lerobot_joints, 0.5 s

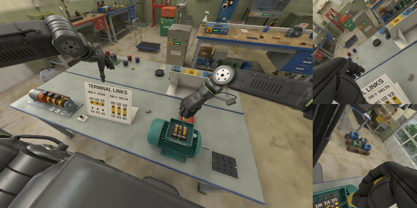R joints 98 32 -102 99 131 -66 -75, 423 -22 409, 2 3 -100, -64 77 1, 19, tips 18 23 104, 19 52 105, 4 56 106, -10 47 100, -23 50 92. L joints 8 109 4 124 84 -64 53, 443 370 528, 0 0 -100, -98 -21 0, 81, tips 13 10 103, 18 -89 104, 3 -90 105, -11 -90 102, -24 -88 86. Torso joints 935. Base. Camera 127 26 801, 61 21 -77, 33 -94 0
{"right_j1.pos": 97.8, "right_j2.pos": 31.5, "right_j3.pos": -101.8, "right_j4.pos": 98.8, "right_j5.pos": 131.2, "right_j6.pos": -65.6, "right_j7.pos": -75.2, "right_grip.pos": 23, "right_thumb_x.pos": 17.8, "right_thumb_y.pos": 22.8, "right_thumb_z.pos": 104.3, "right_index_x.pos": 18.6, "right_index_y.pos": 52.3, "right_index_z.pos": 104.8, "right_middle_x.pos": 3.8, "right_middle_y.pos": 56.3, "right_middle_z.pos": 105.5, "right_ring_x.pos": -10.3, "right_ring_y.pos": 46.9, "right_ring_z.pos": 100.5, "right_little_x.pos": -22.8, "right_little_y.pos": 50.0, "right_little_z.pos": 91.8, "left_j1.pos": 7.8, "left_j2.pos": 109.2, "left_j3.pos": 3.8, "left_j4.pos": 124.4, "left_j5.pos": 83.7, "left_j6.pos": -63.9, "left_j7.pos": 52.6, "left_grip.pos": 100, "left_thumb_x.pos": 12.6, "left_thumb_y.pos": 10.4, "left_thumb_z.pos": 103.3, "left_index_x.pos": 17.7, "left_index_y.pos": -89.0, "left_index_z.pos": 104.3, "left_middle_x.pos": 3.4, "left_middle_y.pos": -89.5, "left_middle_z.pos": 105.3, "left_ring_x.pos": -10.5, "left_ring_y.pos": -90.1, "left_ring_z.pos": 102.1, "left_little_x.pos": -23.7, "left_little_y.pos": -87.9, "left_little_z.pos": 85.7, "t1.pos": 935.2, "forward.pos": 0.0, "left.pos": 0.0, "turn_left.pos": 0.0}

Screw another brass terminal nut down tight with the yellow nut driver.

{"right_j1.pos": 103.1, "right_j2.pos": 36.3, "right_j3.pos": -110.4, "right_j4.pos": 109.6, "right_j5.pos": 121.8, "right_j6.pos": -44.7, "right_j7.pos": -47.0, "right_grip.pos": 5, "right_thumb_x.pos": 14.5, "right_thumb_y.pos": 49.8, "right_thumb_z.pos": 93.3, "right_index_x.pos": 16.9, "right_index_y.pos": 42.0, "right_index_z.pos": 101.4, "right_middle_x.pos": 4.0, "right_middle_y.pos": 42.8, "right_middle_z.pos": 100.1, "right_ring_x.pos": -9.8, "right_ring_y.pos": 44.4, "right_ring_z.pos": 99.4, "right_little_x.pos": -22.8, "right_little_y.pos": 49.9, "right_little_z.pos": 91.8, "left_j1.pos": 7.5, "left_j2.pos": 109.3, "left_j3.pos": 3.9, "left_j4.pos": 124.5, "left_j5.pos": 83.6, "left_j6.pos": -63.8, "left_j7.pos": 52.8, "left_grip.pos": 100, "left_thumb_x.pos": 12.6, "left_thumb_y.pos": 10.4, "left_thumb_z.pos": 103.3, "left_index_x.pos": 17.7, "left_index_y.pos": -89.0, "left_index_z.pos": 104.3, "left_middle_x.pos": 3.4, "left_middle_y.pos": -89.5, "left_middle_z.pos": 105.2, "left_ring_x.pos": -10.6, "left_ring_y.pos": -90.1, "left_ring_z.pos": 102.1, "left_little_x.pos": -23.7, "left_little_y.pos": -87.9, "left_little_z.pos": 85.7, "t1.pos": 935.7, "forward.pos": -0.1, "left.pos": 0.0, "turn_left.pos": 0.0}
